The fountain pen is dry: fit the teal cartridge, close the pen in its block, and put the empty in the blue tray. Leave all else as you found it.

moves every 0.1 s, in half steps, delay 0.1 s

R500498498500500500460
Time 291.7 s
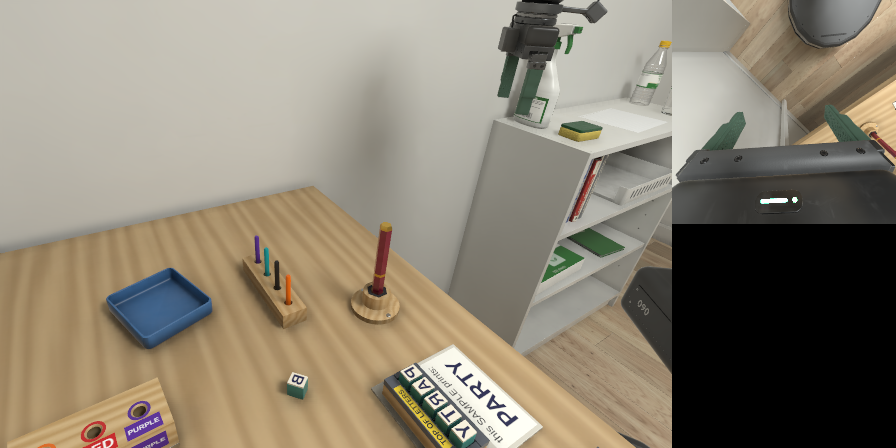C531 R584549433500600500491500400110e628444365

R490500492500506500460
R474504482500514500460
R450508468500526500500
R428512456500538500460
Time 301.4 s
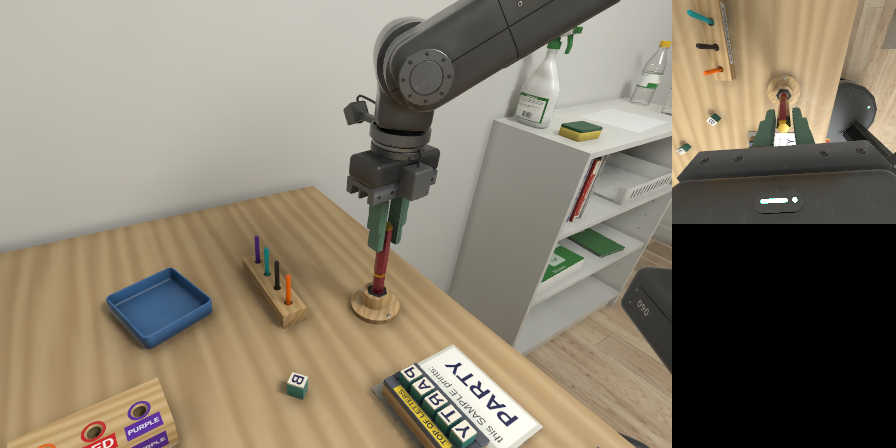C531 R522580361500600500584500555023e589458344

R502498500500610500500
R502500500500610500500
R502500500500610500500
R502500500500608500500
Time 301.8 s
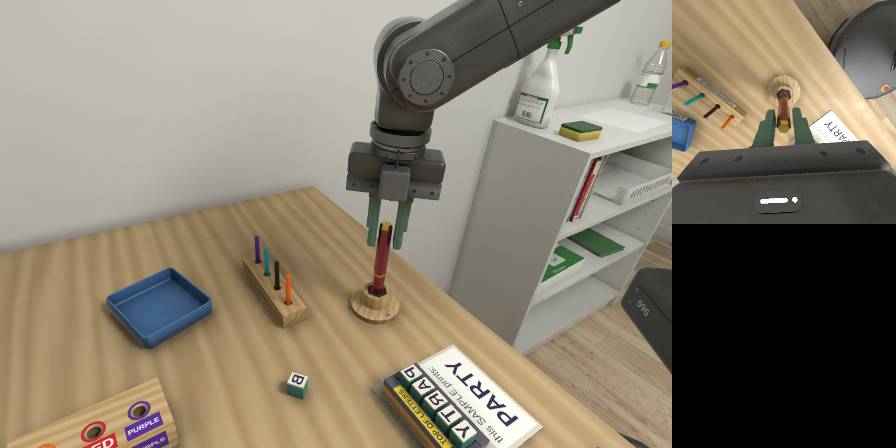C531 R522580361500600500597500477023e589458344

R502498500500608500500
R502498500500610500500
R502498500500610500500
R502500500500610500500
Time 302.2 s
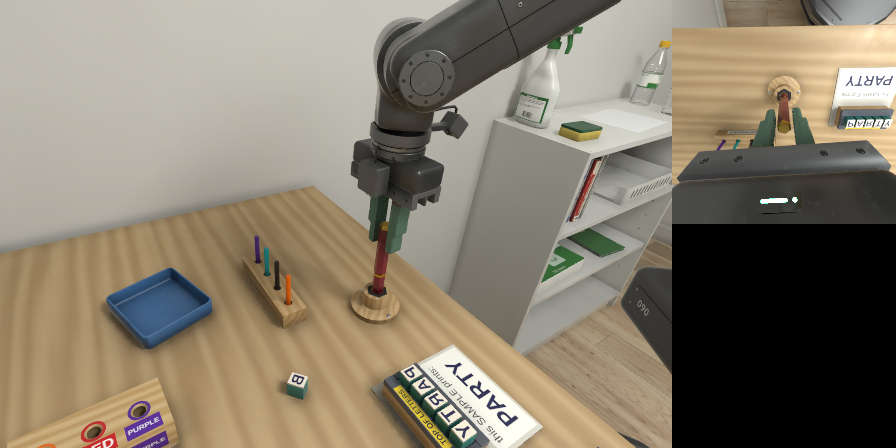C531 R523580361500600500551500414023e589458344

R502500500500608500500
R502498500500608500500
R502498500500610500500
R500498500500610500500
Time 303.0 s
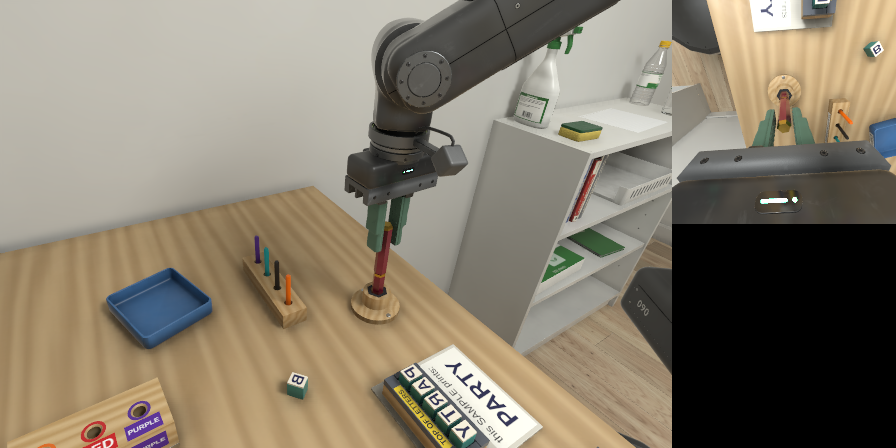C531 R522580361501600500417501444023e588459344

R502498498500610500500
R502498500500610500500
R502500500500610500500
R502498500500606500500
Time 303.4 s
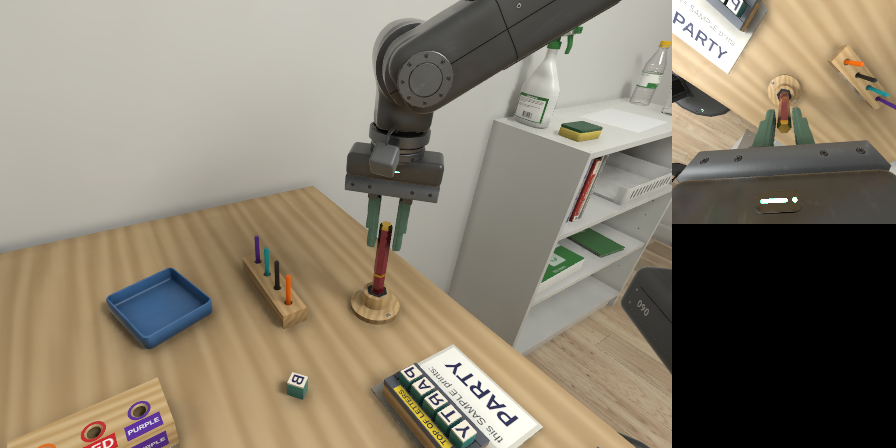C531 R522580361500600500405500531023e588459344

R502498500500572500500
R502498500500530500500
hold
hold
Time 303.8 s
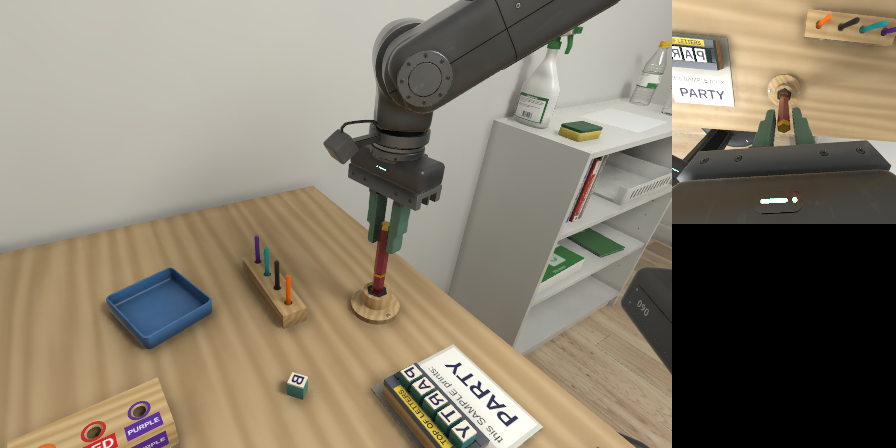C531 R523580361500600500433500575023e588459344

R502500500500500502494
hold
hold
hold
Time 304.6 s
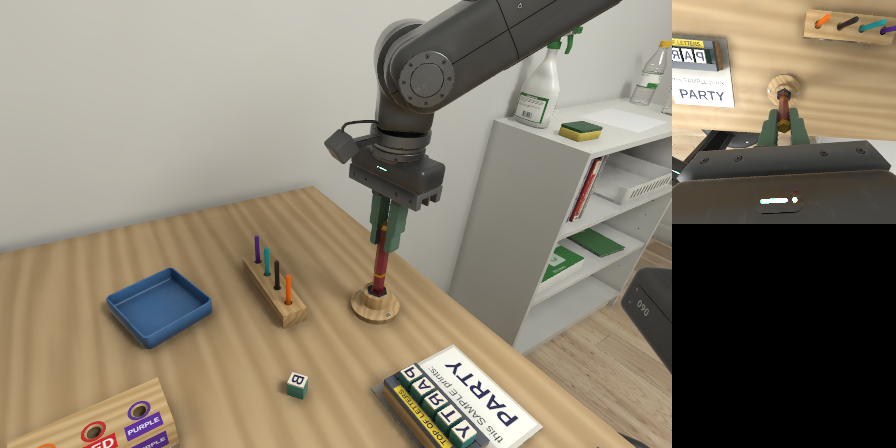C531 R523580361500600500434500575015e588459344

R502498500500496500500
R502498500500464500495
R502498500500422500500
R502498500500398500500
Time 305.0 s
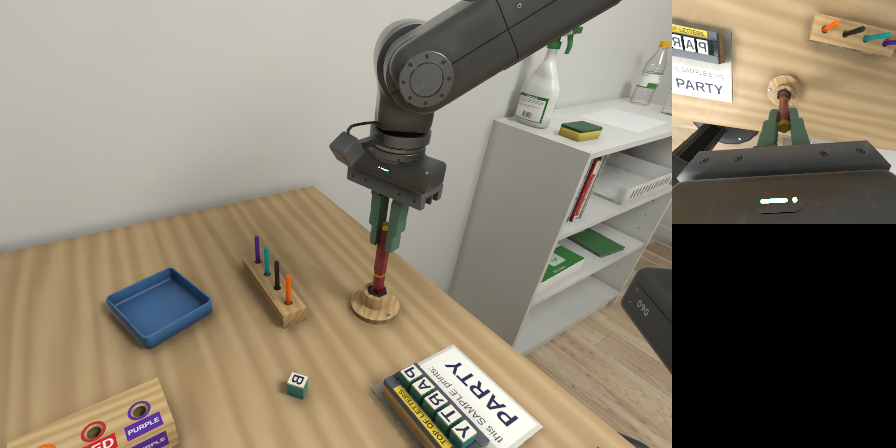C531 R523580361500600500421500561015e588459344

R502498500500392500500
R502498500500390500500
R502498500500390500500
R502496498500390500500
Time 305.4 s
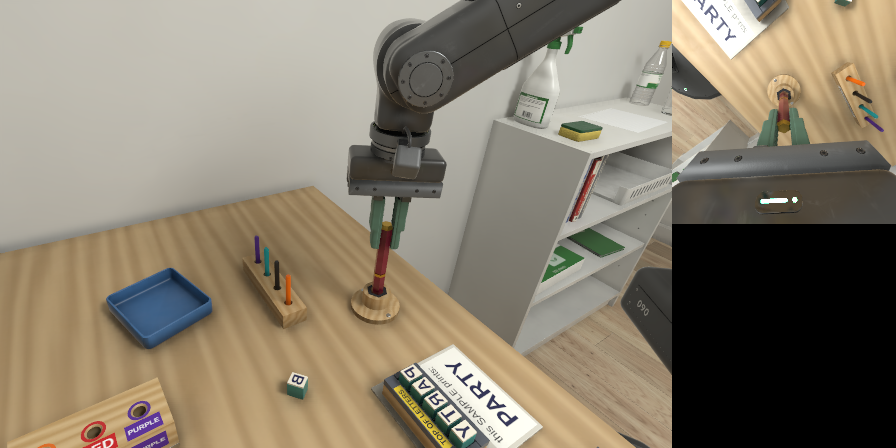C531 R522580361500600500401500486015e588459344

R502496498500390500500
R502496500500390500500
R504496500500392500500
R504496500500392500500
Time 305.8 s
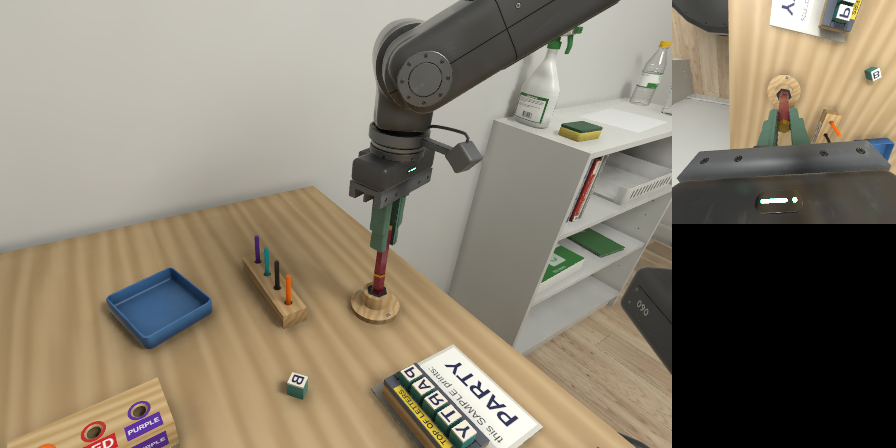C531 R522580361500600500441500419015e588459344

R504496500500390500500
R504496500500390500500
R504496500500390500500
R504496500500390500500
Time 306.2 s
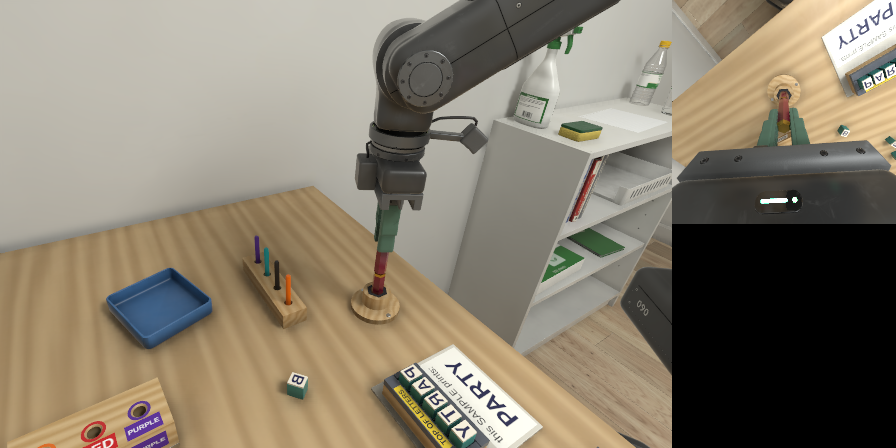C531 R522580361500600500518500402015e588458344

R504496500500392500500
R504496500500392500500
R502496500500390500500
R502496502500390500500
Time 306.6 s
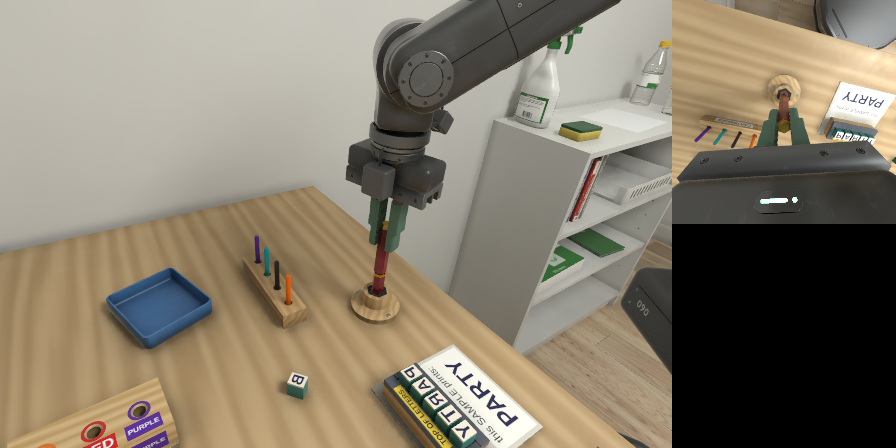C531 R522580361500600500583500444015e588458344

R502496502500390500500
R502496502500390500500
R502494502500390500500
R502494502500392500500
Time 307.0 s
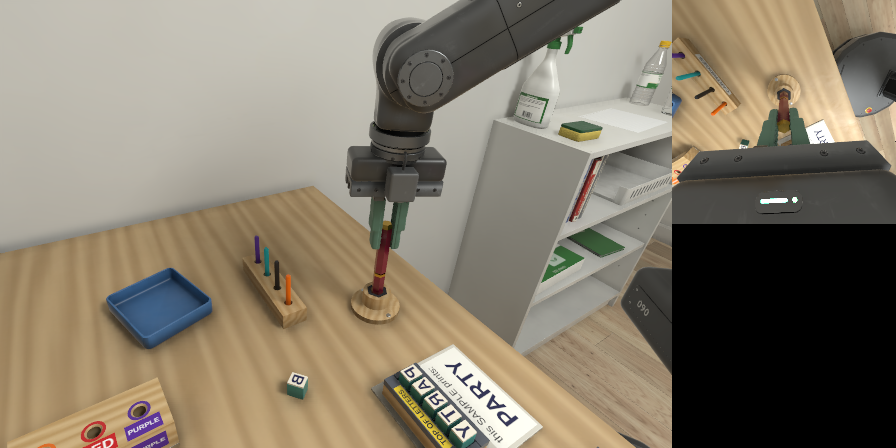C531 R522580361500600500598500522015e588459344

R502494502500392500500
R502494502500390500500
R502494502500392500500
R502494500500426500500
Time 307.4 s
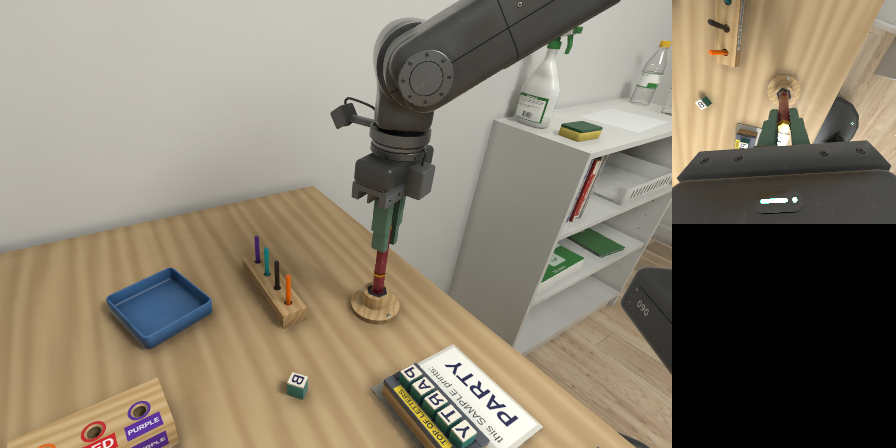C531 R522580361500600500561500580015e589458344

R502494500500470500500
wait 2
R502494500500500500510
R502494500500500500508
hold
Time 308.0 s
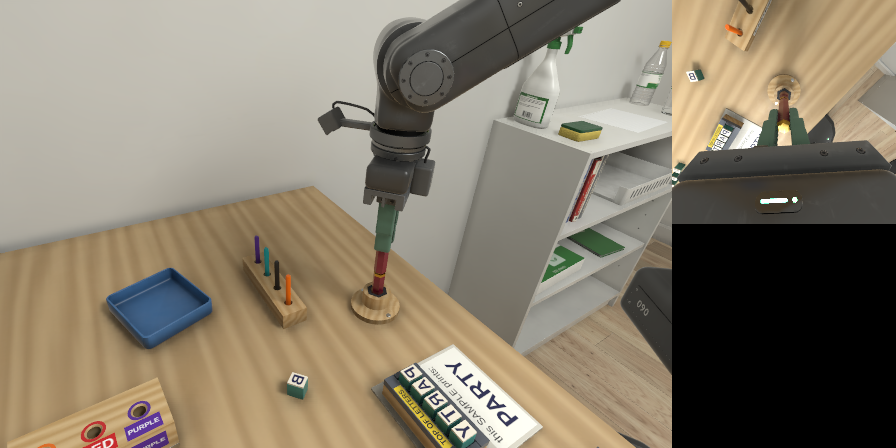C531 R523580361500600500531500595015e589458344

hold
hold
hold
R500500500500516500500
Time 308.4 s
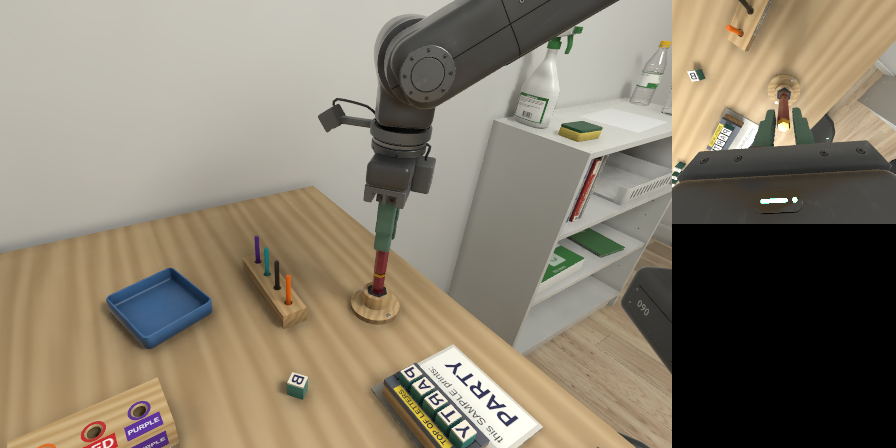C531 R523579361500600500531500595023e589458344

R502500500500558500500
R502500500500594500500
R502500500500608500500
R502498500500608500500
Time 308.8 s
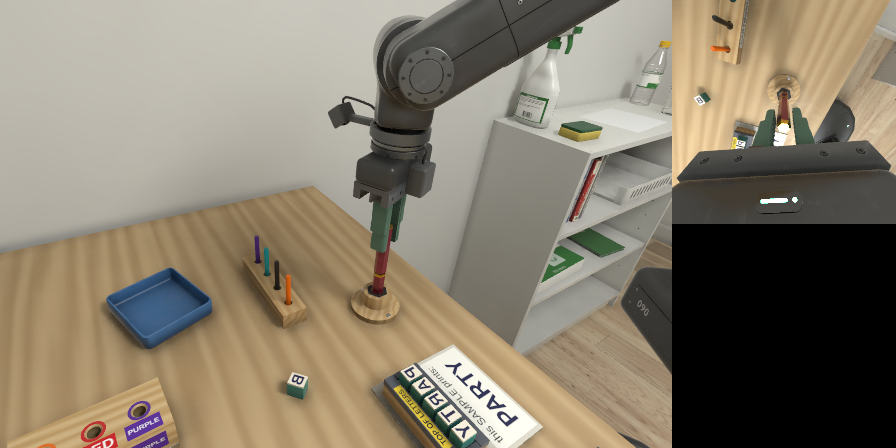C531 R522580361500600500564500577023e589458344

R502498500500608500500
R502498500500610500500
R502500500500610500500
R502500500500610500500
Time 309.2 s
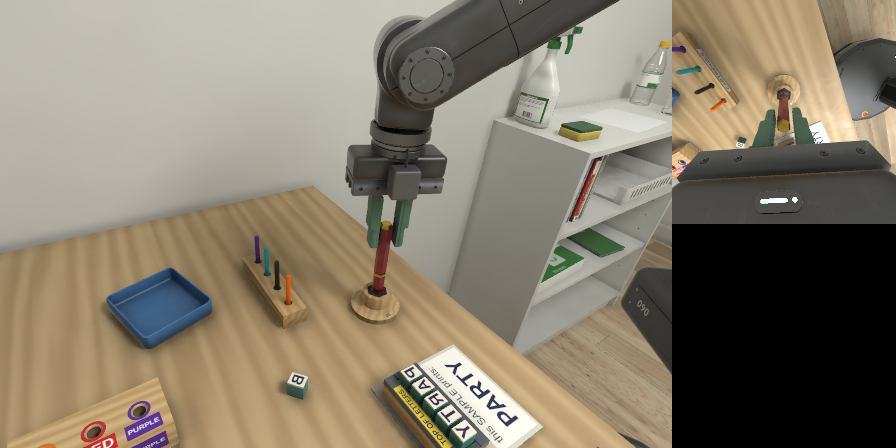C531 R522580361500600500600500507023e589458344

R502500500500610500500
R502498500500610500500
R502498500500608500500
R502498500500608500500
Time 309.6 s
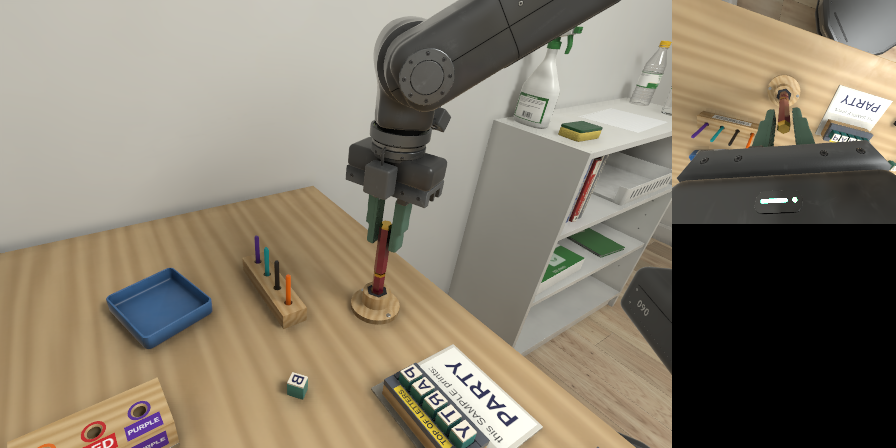C531 R522580361500600500574500433023e589458344

R502500500500610500500
R502500500500610500500
R502498500500610500500
R502498500500608500500
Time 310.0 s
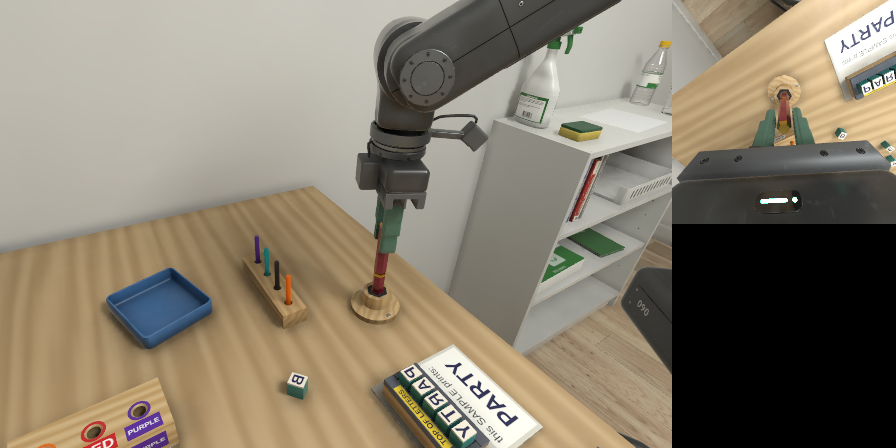C531 R522580361500600500503500400023e589458344

R500498500500608500500
R500500500500610500500
R502500500500610500500
R502498500500610500500
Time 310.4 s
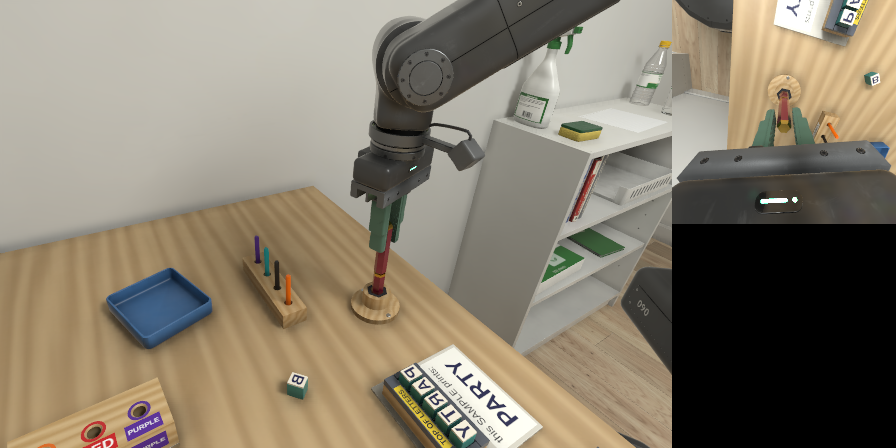C531 R522580361500600500430500429023e588459344

R502498500500610502500
R502498500500608502500
R502500500500608500500
R502500500500610500500
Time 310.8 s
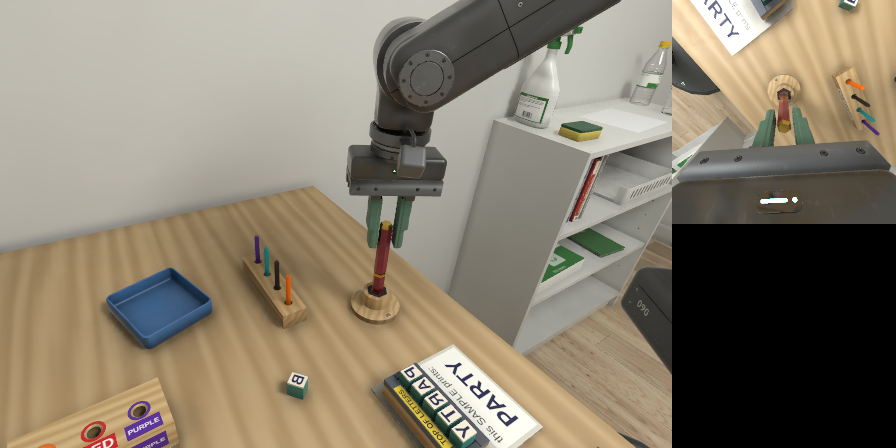C531 R522580361500600500400500491023e589458344

R502500500500610500500
R502498500500592500500
R502498500500552500500
hold
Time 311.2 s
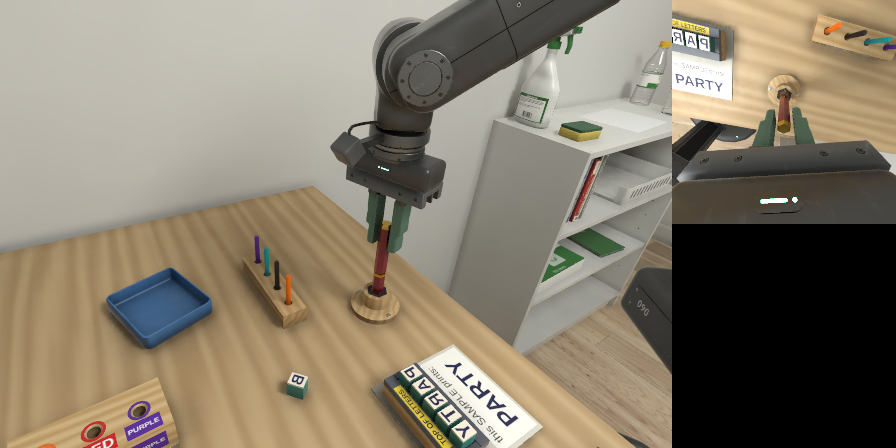C531 R522580361500600500428500570023e588459344

hold
R502498500500498502494
hold
R502498500500500500500
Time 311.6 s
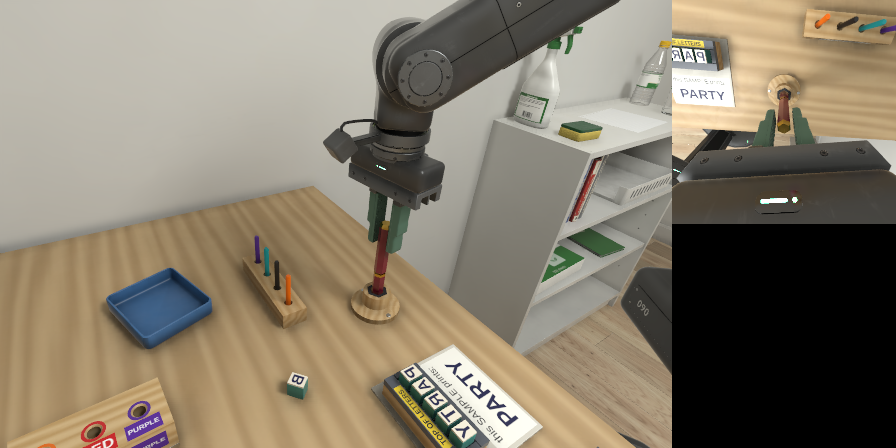C531 R522580361500600500434500575023e588458344

hold
R500500500500500500494
hold
R502498500500498500500
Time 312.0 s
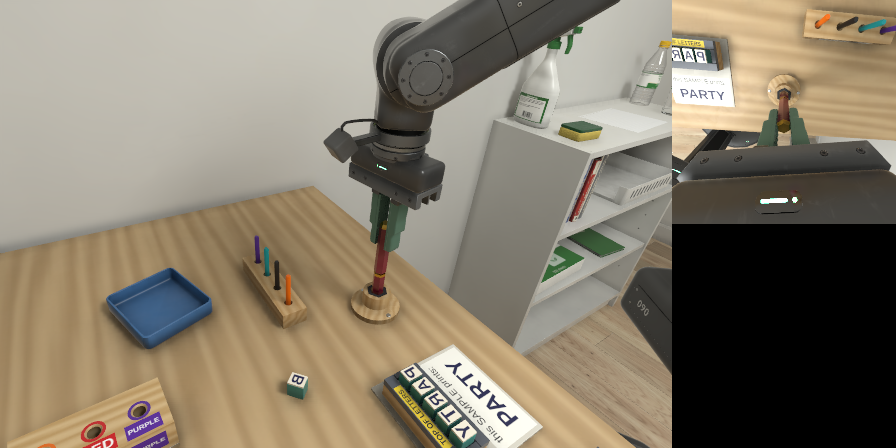C531 R522580361500600500434500575014e588459344

R502498500500464500500
R502498500500420500495
R502498500500396500500
R502498500500392500500
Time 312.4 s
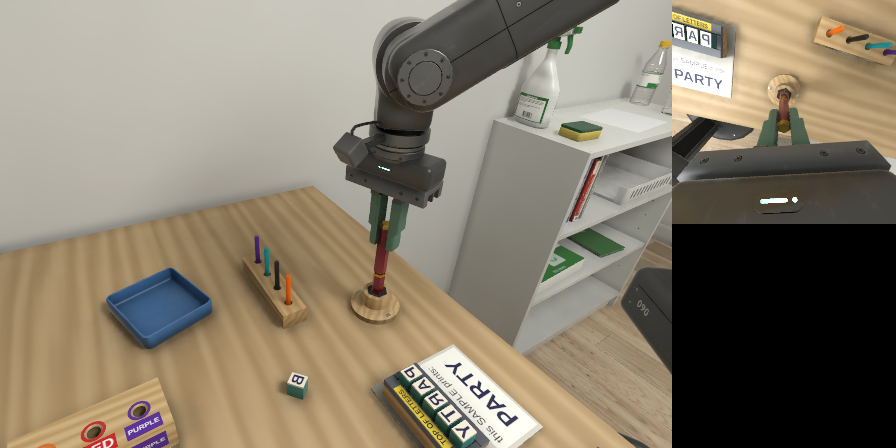C531 R522580361500600500415500553015e588459344

R502498500500392500500
R502498498500390500500
R502498498500390500500
R502498500500390500500
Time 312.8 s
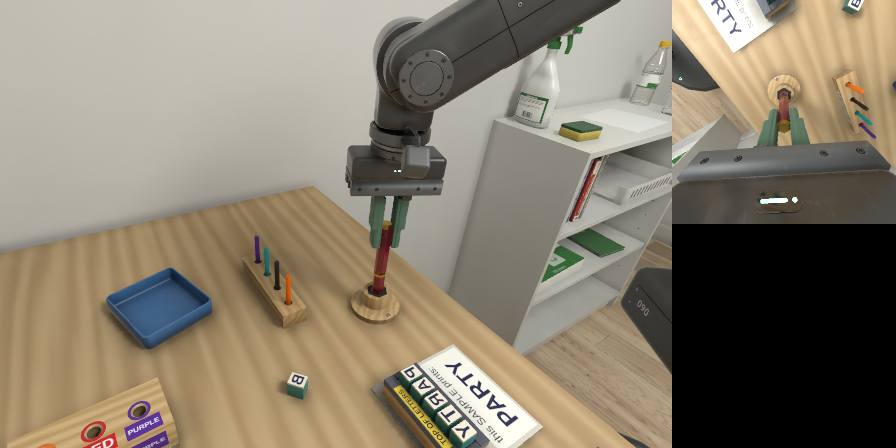C531 R522580361500600500401500487015e589458344

R502498500500392500500
R502498500500392500500
R502498500500390500500
R504498500500390500500
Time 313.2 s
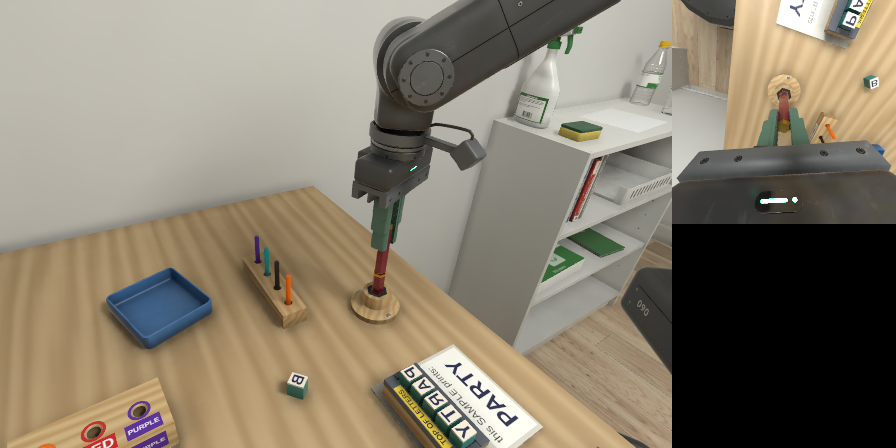C531 R522580361500600500449500414015e589458344

R504496500500390500500
R504496500500390498500
R504496500500392498500
R504496500500392500500
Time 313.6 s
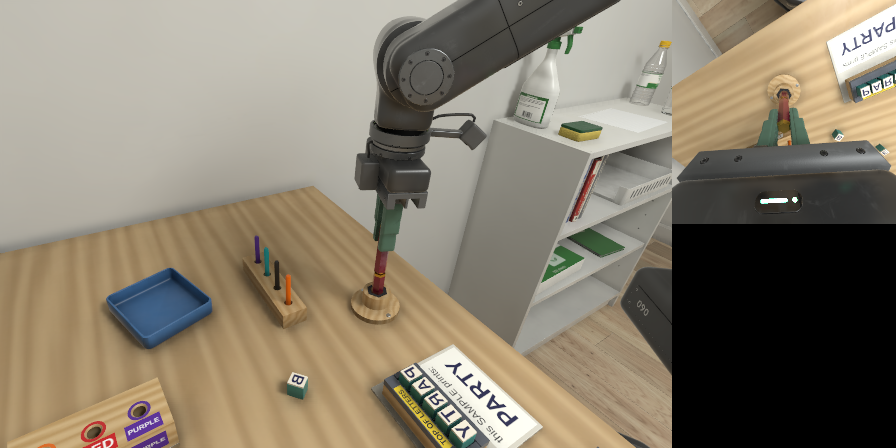C531 R522580361500600500528500404015e589458344

R504496500500390500500
R504496500500390500500
R502496500500390500500
R502496502500390500500
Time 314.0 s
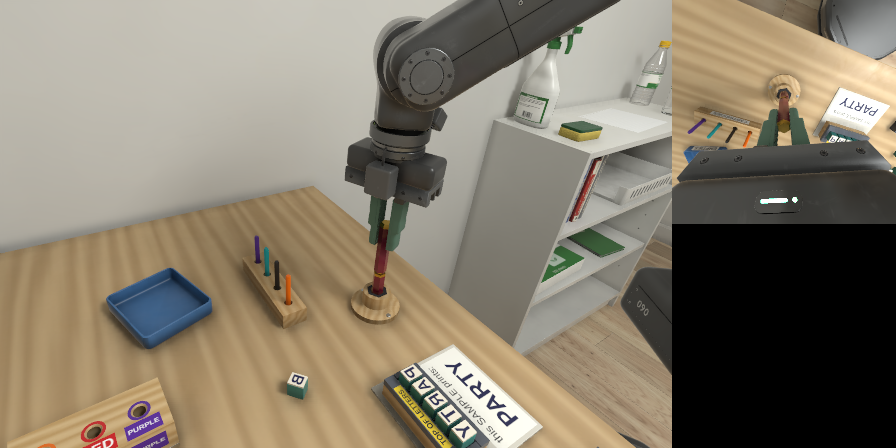C531 R522580361500600500588500453015e589458344

R502496502500390500500
R502496502500392500500
R502496502502392500500
R502496502500390500500
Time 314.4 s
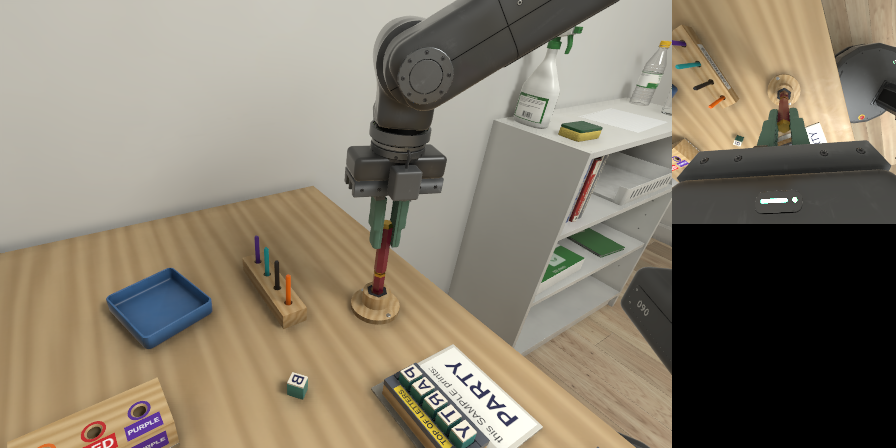C531 R522580361500600500595500531015e589458344

R502496502500390500500
R502496500500394500500
R502496500500426500500
R502496500500468500500
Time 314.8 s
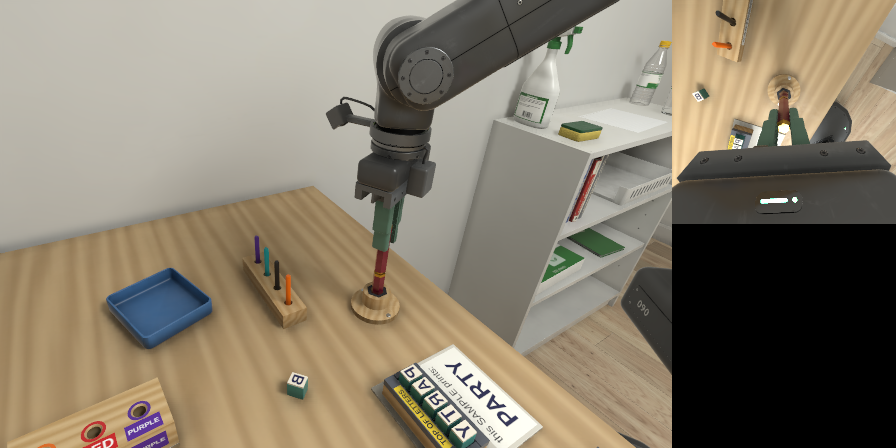C531 R523580361500600500552500585015e589458344

hold
hold
R502496500500500500510
R502496500500500500508
hold
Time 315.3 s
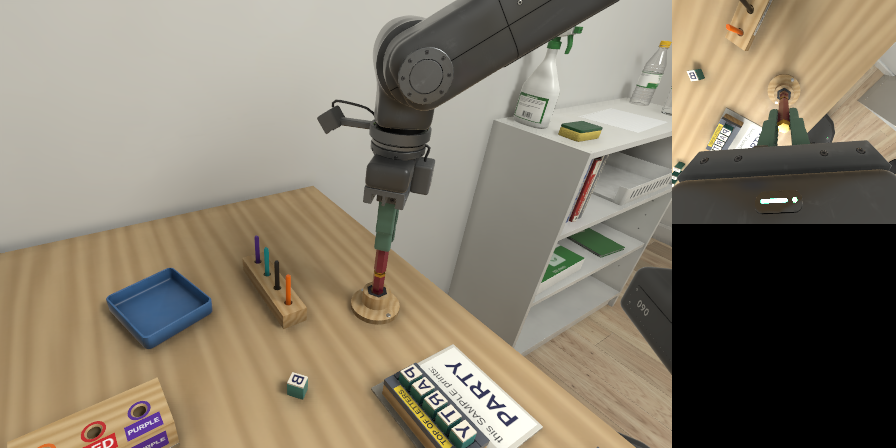C531 R523580361500600500531500595015e589458344

hold
R502498500500504500500
R500498500500536500500
R502500500500578500500
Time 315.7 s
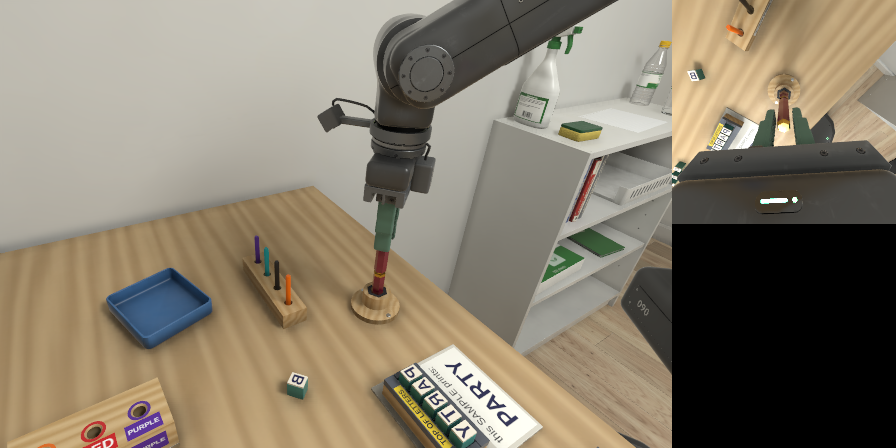C531 R523579361500600500532500595023e589458344

R502500500500604500500
R502500500500610500500
R502498500500610500500
R502498500500608500500
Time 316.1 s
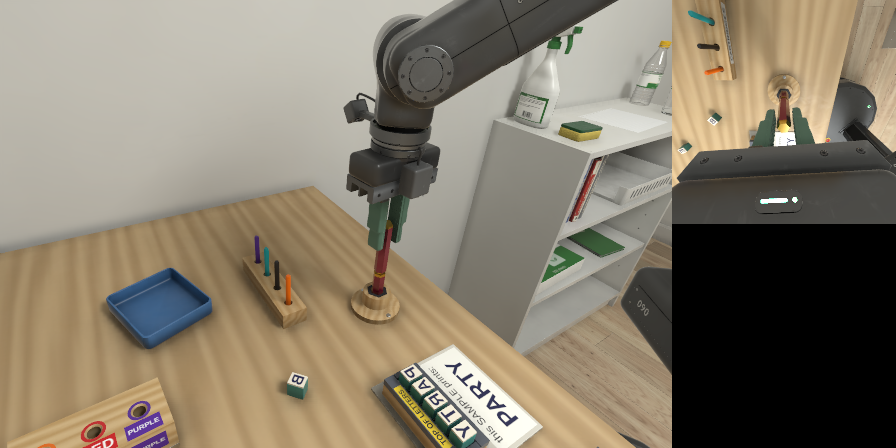C531 R522579361500600500578500562023e589458344

R502498500500608500500
R502500500500610500500
R502500500500610500500
R502500500500610500500
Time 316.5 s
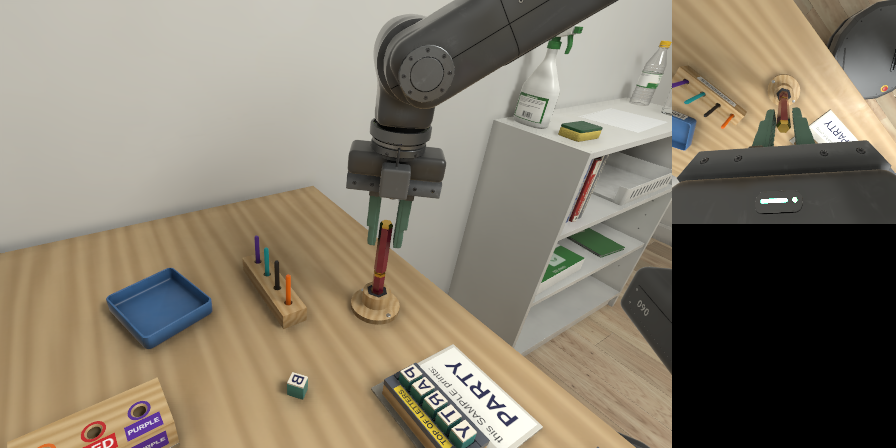C531 R522579361500600500597500477023e589458344

R502498500500610500500
R502498500500608500500
R502498500500608500500
R502500500500610500500
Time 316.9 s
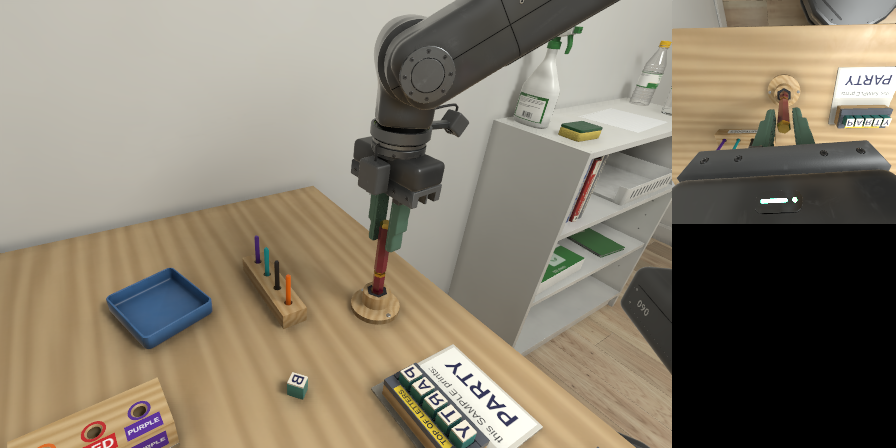C531 R522579361500600500551500414023e589458344

R502500500500610500500
R502500500500610500500
R502498500500610500500
R500498500500608500500
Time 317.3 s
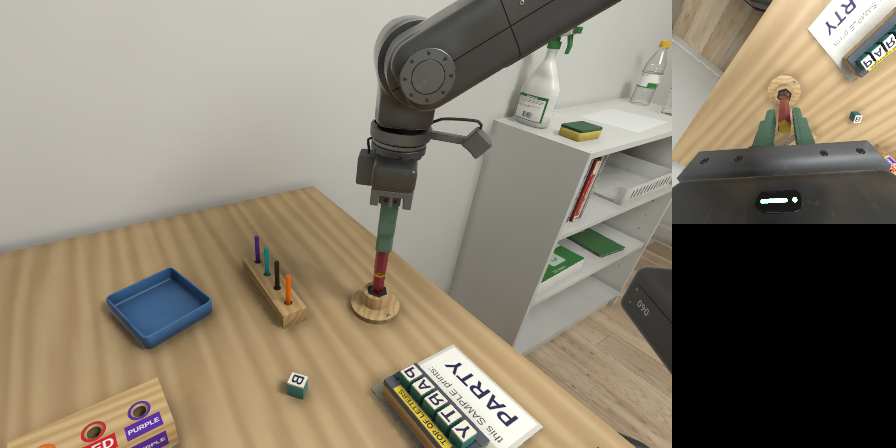C531 R523580361500600500483500401023e589458344

R500498500500608500500
R502500500500610500500
R502498500500610500500
R502498500500610500500
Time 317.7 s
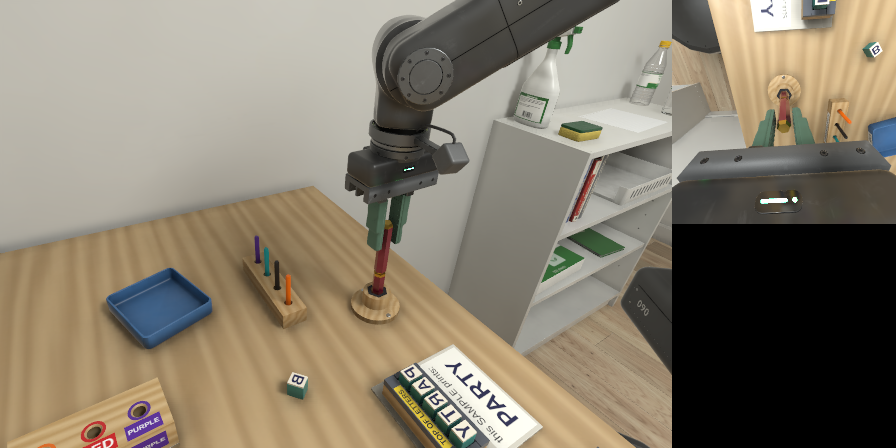C531 R522580361500600500412501453023e589458344

R502498500500610502500
R502500500500608502500
R502500500500608500500
R502500500500606500500
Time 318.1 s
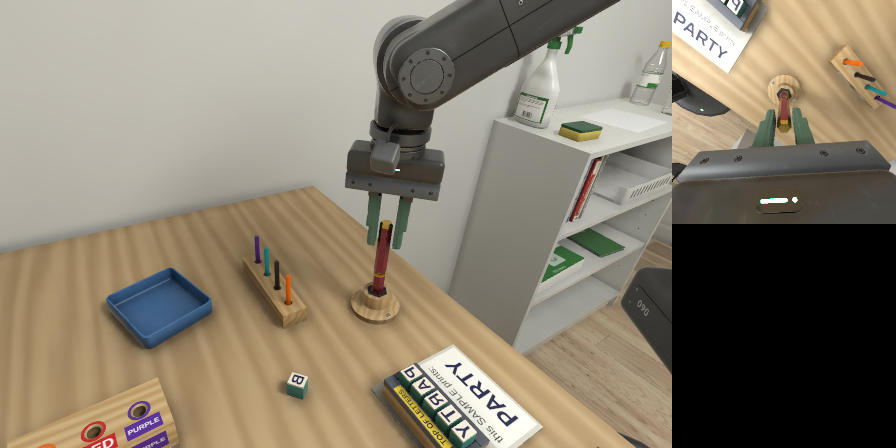C531 R522580361500600500405500531023e589458344

R502498500500574500500
R502498500500532500500
hold
hold
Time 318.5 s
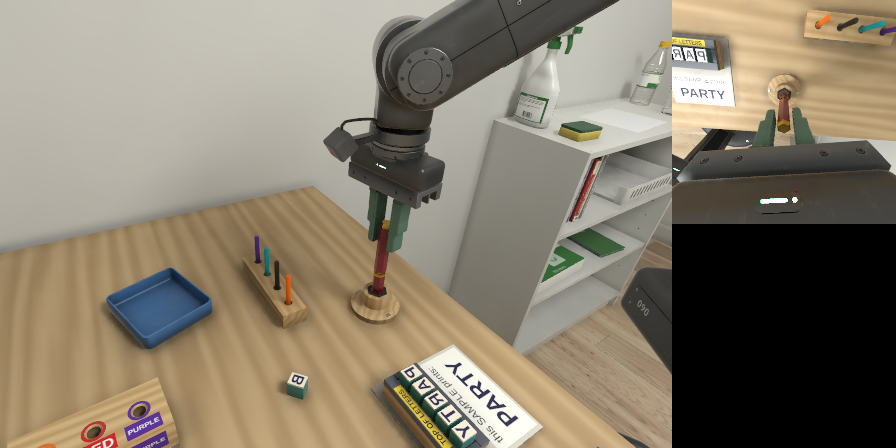C531 R522580361500600500434500575023e588458344

R502498498500498502494
hold
R502498500
R502498500500500500494
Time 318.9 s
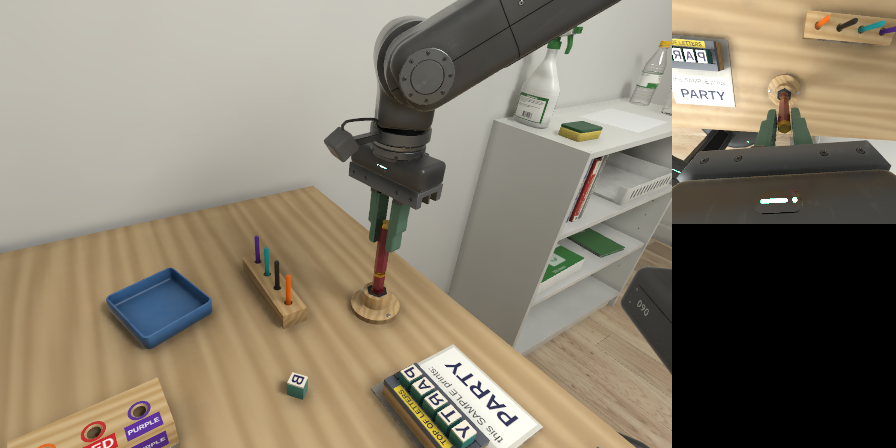C531 R522580361500600500433500575019e589458344

hold
R502498500
R502498500500498500500
R502498500500464500495
R502498500500422500500
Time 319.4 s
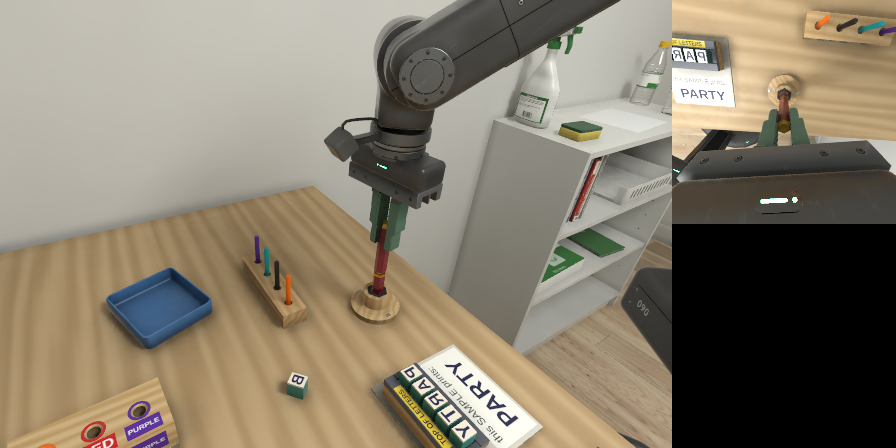C531 R522580361500600500433500574015e589458344

R502498500500400500500
R502498500500396500500
R502498500500394500500
R502498500500392500500
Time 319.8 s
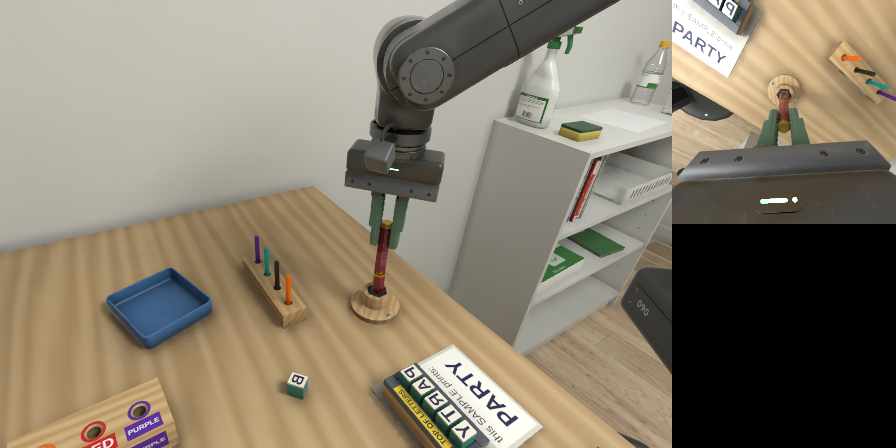C531 R522580361500600500402500518015e589458344

R502498500500392500500
R502498500500394500500
R502498500500394500500
R502498500500394500500
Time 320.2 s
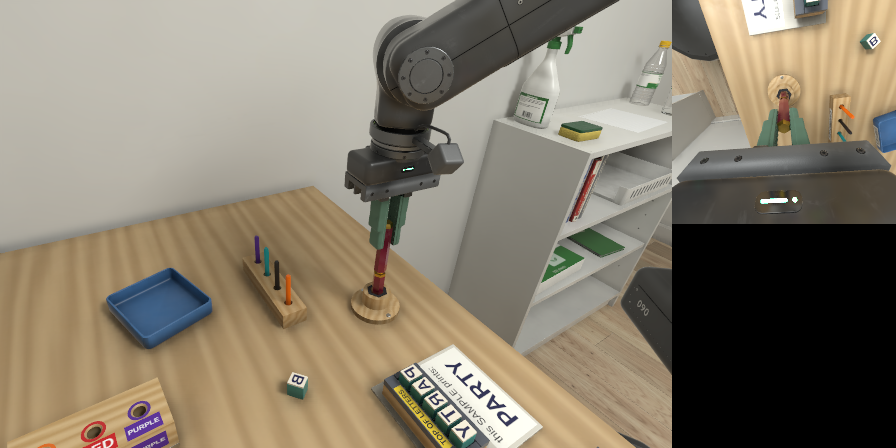C531 R522579361500600500418500443015e589458344

R502498500500394500500
R502496500500394500500
R502496500500392500500
R502496500500392500500
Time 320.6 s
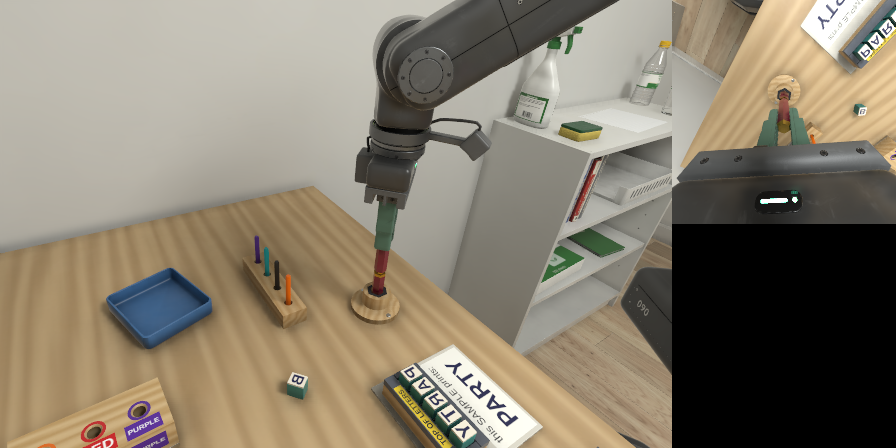C531 R522579361500600500482500402015e589458344

R502496500500394500500
R502496500500394500500
R502496500500394500500
R502496500500394500500
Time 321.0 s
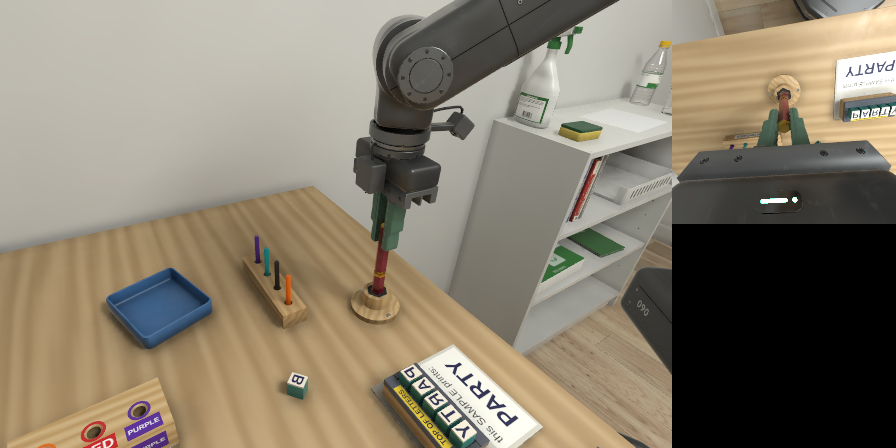C531 R522579361500600500557500418015e589458344

R502496500500394500500
R502496500500392500500
R502496500500392500500
R502496500500396500500
